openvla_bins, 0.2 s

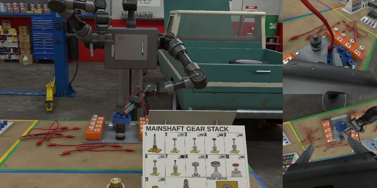R -230 -233 1716, -2 97 26, 100 1 5, 110. L -96 102 1736, -70 62 -36, -60 -22 77, 15. Base. Camera 697, 2 -96 -26

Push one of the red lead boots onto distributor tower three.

128 128 128 128 128 128 255 129 133 129 130 128 127 1 128 128 128
